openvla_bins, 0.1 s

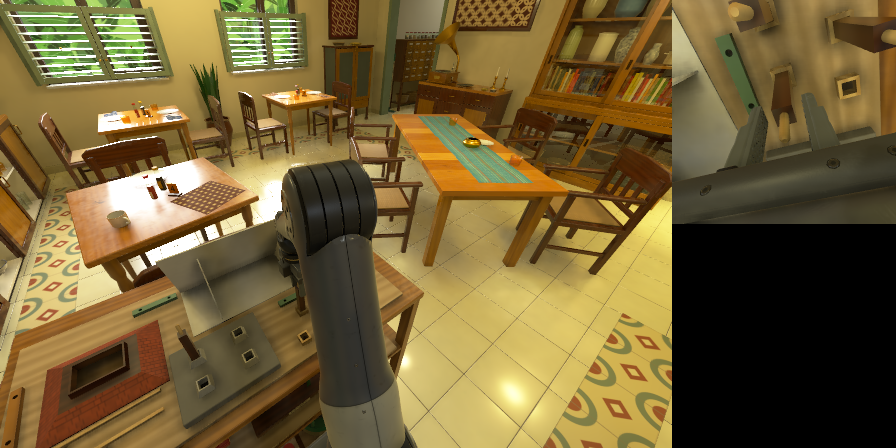R -106 181 759, 0 81 58, 58 47 -66, 36. Base. Camera 719, 0 -81 -59

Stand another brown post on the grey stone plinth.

128 130 129 128 128 128 83 128 128 128
